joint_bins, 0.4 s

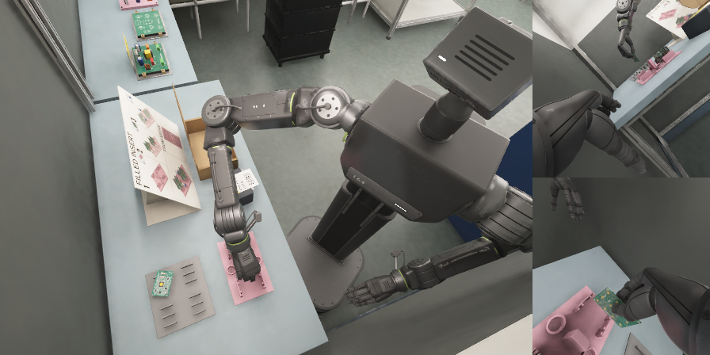R joints 44 61 -70 115 75 -42 -23, 427 -159 987, 5 3 -100, 38 93 5, 0, tips 13 34 104, 18 44 105, 3 45 105, -11 41 102, -23 41 92. L joints -50 33 -16 125 30 -3 -20, 242 129 903, 37 -28 -88, -75 47 -47, 81, tips 13 10 103, 18 -89 104, 3 -90 105, -11 -90 102, -24 -88 86. Torso joints 880. Base. Camera 577 -49 1839, -43 -28 -86, -63 77 7

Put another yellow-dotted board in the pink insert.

120 121 124 116 125 137 120 0 128 128 128 128 128 128 128 128 128 128 128 128 128 128 128 128 128 128 128 128 127 128 255 128 128 128 128 128 128 128 128 128 128 128 128 128 128 128 128 128 128 128
